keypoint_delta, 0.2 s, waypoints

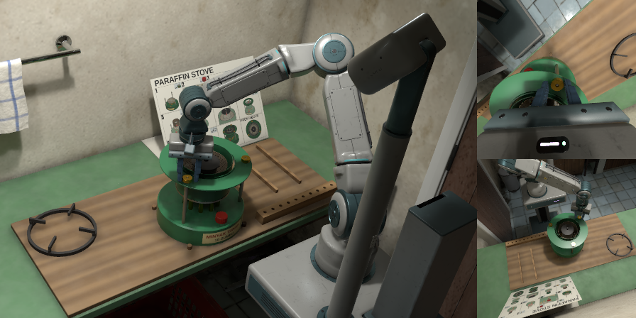R -14 1010 1317, -1 100 -1, -100 -1 -6, 32. Base. Camera 1253, 7 58 81, 99 -12 0

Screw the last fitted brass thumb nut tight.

R500500499493500525509500475 B500500500
